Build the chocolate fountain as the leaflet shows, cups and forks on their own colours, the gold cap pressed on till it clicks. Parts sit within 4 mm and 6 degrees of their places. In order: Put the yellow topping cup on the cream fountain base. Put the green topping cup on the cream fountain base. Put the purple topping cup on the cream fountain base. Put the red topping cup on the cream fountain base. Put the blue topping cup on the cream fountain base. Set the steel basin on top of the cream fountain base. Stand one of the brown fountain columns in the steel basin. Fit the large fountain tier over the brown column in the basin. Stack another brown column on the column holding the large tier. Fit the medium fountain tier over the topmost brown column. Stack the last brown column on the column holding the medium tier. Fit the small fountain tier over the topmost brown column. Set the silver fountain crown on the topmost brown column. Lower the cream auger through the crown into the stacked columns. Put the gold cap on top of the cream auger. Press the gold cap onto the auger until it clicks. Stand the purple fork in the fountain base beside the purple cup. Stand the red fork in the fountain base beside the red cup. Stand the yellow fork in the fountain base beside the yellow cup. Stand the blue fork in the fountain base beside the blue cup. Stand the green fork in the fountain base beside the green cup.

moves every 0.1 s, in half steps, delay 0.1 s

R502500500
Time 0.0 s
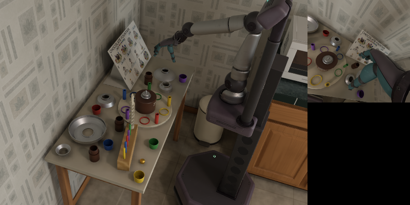C542 R537769643500600500411500545096t515488623i521606624m504606625r487607622l472604602e631679592

B500504500
B500513500
B500526500
B500539500
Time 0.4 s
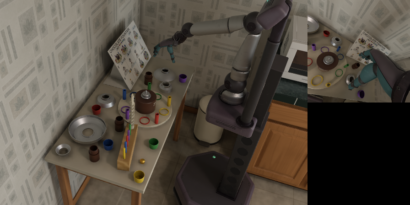C542 R536769641500600500411500546096t515488623i521606624m504606625r487607622l472604602e630679590

R499498494 B500550500
B499558501
B499563501
B499565500
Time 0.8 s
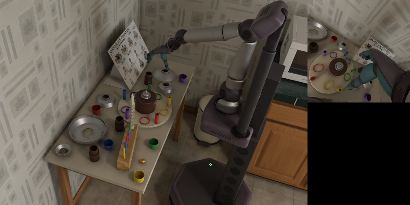C542 R526769621500600500411500545096t515488623i521606624m504606625r487607622l472604602e621679573

B500564500
B500560500
B500554501
B500545500
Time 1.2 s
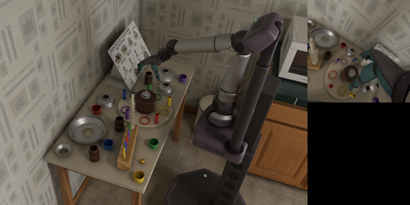C542 R512769594500600500411500545096t515488623i521606624m504606625r487607622l472604602e607679544

B500535500
B500522500
B500509500
hold
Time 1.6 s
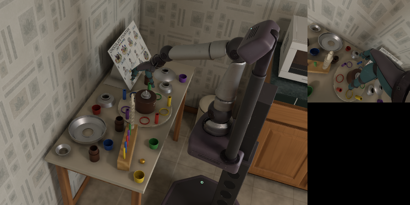C542 R508769585500600500411500545096t515488623i521606624m504606625r487607622l472604602e602679535

hold
hold
hold
hold
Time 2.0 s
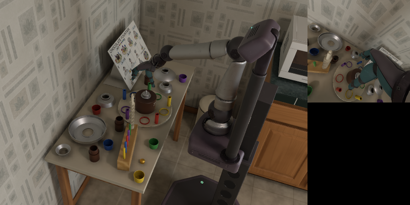C542 R508769586500600500411500545096t515488623i521606624m504606625r487607622l472604602e602679535

hold
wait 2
Rr500499500
Ri501500500m501500500r500480501l501492504
Ri502500500m502500500r501448487l503463506
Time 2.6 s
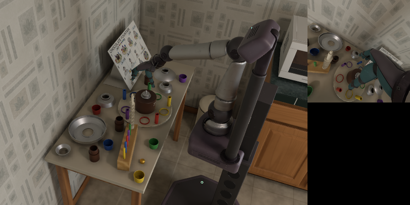C542 R508769586500600500411500545096t515488623i521606624m504606625r487606622l472604602e602679534

Rr502437457l507439486
Ri502500500r502457447l507445457
Rr502485460l504473453
Rr501498486l501496471
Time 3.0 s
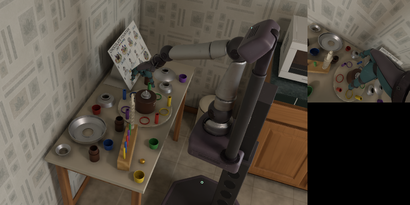C542 R508769586500600500411500545096t515488623i523605624m506606625r489541584l478543590e602679534

Rr500500498l500500493
Rr500500497l500500497
Rl500500498
Rr500500498
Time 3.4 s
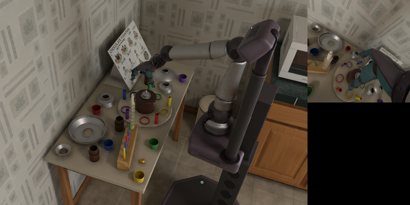C542 R508769586500600500411500545096t515488623i524605624m506606625r490540568l479539561e602679534

Rr500500499
hold
hold
Re505500507
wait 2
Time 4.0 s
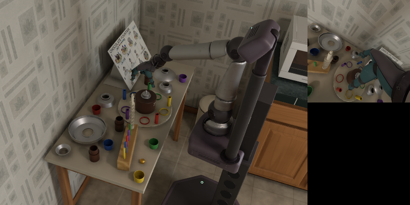C542 R508769586500600500411500545096t515488623i524605624m506606625r490540567l479539560e602679535

hold
hold
hold
hold
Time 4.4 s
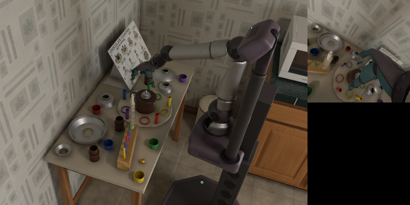C542 R508769586500600500411500545096t515488623i524605624m506606625r490540567l479539560e603679535

Re505500507
hold
hold
hold
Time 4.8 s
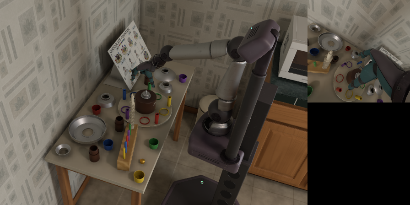C542 R508769586500600500411500545096t515488623i524605624m506606625r490540567l479539560e603679536

hold
Re505500509
hold
hold
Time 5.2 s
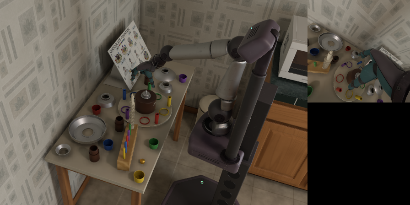C542 R508769586500600500411500546096t515488623i524605624m506606625r490540567l479539560e603679536

hold
Re506500511
hold
Re510500516
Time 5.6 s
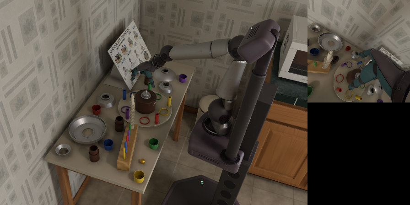C542 R508769586500600500411500546096t515488623i524605624m506606625r490540567l479539560e604679537

R503498496t500508501i500489501m500492500
R506494489500496500500t500512501i500485501m500488500
R513498474500492500500t500512501i500487500m500488500e540504529
R522518451500486500500t500512500i500491500m500488500e547506534
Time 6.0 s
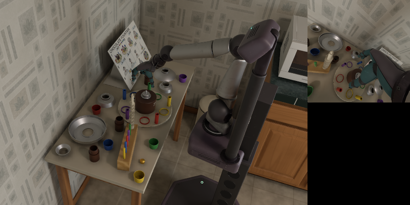C542 R508768585500600500410500544083t515497624i524593626m506597625r490540567l479539560e608679541

R530542428500482500500t500506500m500495500e547508532
R535560413500476500500t500506500m500495500
R539568403500474500500t500506500i500497500r500500499
R539572401500472500500t500501500i500499500m501499500
